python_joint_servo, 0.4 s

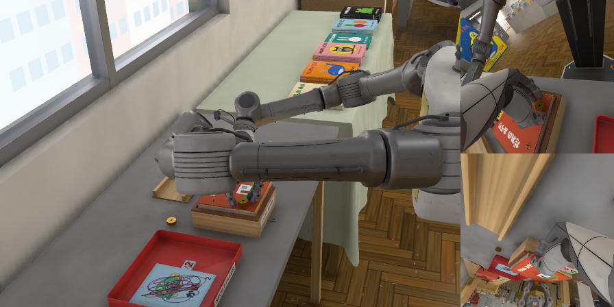R joints 42 51 -50 74 -58 68 -78, 624 -136 68, 0 100 2, -14 2 -99, 0, tips 18 44 132, 18 57 133, 7 48 68, -11 46 60. L joints 86 41 -97 85 -44 62 88, 523 15 89, 0 2 -100, 68 73 1, 33, tips 15 -26 134, 26 -75 135, 7 -75 135, -11 -43 71. Torso joints 652. Base. Camera 139 1069 816, 32 -82 -47, -94 -34 -5
right.servo_j([0.729, 0.887, -0.864, 1.292, -1.005, 1.180, -1.366])
right.gripper.move(0.000)
right.move_thumb(0.018, 0.044, 0.132)
right.move_index(0.018, 0.057, 0.133)
right.move_middle(0.007, 0.048, 0.068)
right.move_ring(-0.011, 0.046, 0.060)
left.servo_j([1.504, 0.720, -1.699, 1.482, -0.761, 1.080, 1.530])
left.gripper.move(0.033)
left.move_thumb(0.015, -0.026, 0.134)
left.move_index(0.026, -0.075, 0.135)
left.move_middle(0.007, -0.075, 0.135)
left.move_ring(-0.011, -0.043, 0.071)
torso.move(0.652)
base.move(0.000, 0.000, 0.000)

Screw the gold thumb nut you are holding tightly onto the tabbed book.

right.servo_j([0.729, 0.886, -0.865, 1.289, -1.004, 1.181, -1.367])
right.move_thumb(0.023, 0.076, 0.114)
right.move_index(0.023, 0.032, 0.119)
right.move_ring(-0.011, 0.046, 0.061)
left.servo_j([1.624, 0.873, -1.899, 1.778, -0.909, 0.441, 2.327])
left.gripper.move(0.022)
left.move_thumb(0.016, -0.034, 0.135)
left.move_index(0.026, -0.070, 0.135)
left.move_middle(0.007, -0.071, 0.135)
